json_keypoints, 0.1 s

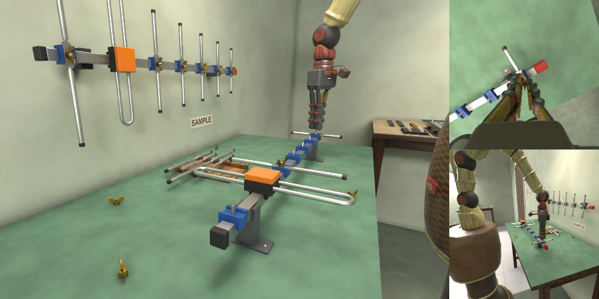R 471 -227 117, 1 0 -100, -56 -83 0, 9. Base. Camera 428 668 246, 39 -88 -26, -92 -40 0
{"arm": {"points": [469.9, -226.6, 236.8, 478.7, -214.9, 116.8, 462.3, -238.9, 116.8]}, "base": [0.0, 0.0, 0.000]}

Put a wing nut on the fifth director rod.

{"arm": {"points": [471.2, -226.5, 233.4, 480.4, -216.8, 113.4, 463.0, -236.8, 113.4]}, "base": [0.2, 0.2, 0.000]}
